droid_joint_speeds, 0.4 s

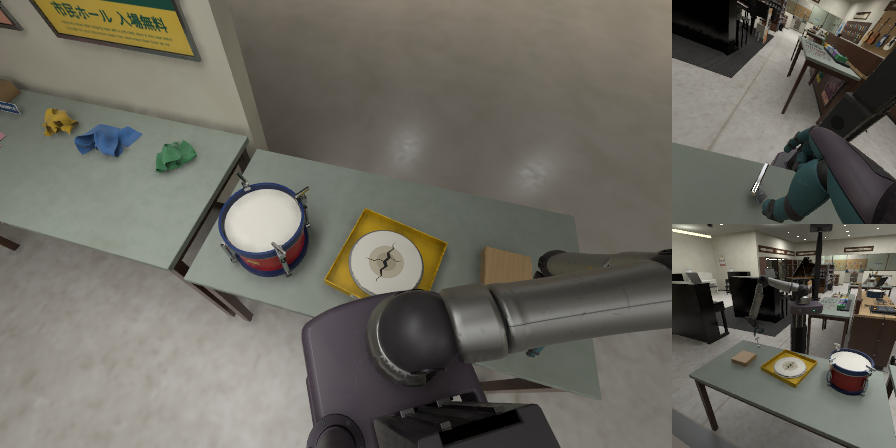R joints 97 76 24 87 114 -69 14, 17 -426 159, -19 -19 -96, -74 67 2, 50, tips 15 3 124, 15 91 125, 6 44 74, -10 40 66, -21 39 60. Torso joints 875. Base. Head -13 60. Camera 5 135 1024, 49 -12 -86, -23 -97 0

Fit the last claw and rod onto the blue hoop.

[0.00, 0.00, 0.00, 0.00, 0.00, 0.00, 0.00, 0.47, 0.001, -0.003, 0.000, 0.002, 0.007, 0.000, -0.001, 0.001, 0.014, 0.000, 0.000, 0.000, 0.000, 0.000, 0.000, 0.000, 0.000, 0.000, 0.000, 0.00, 0.00]
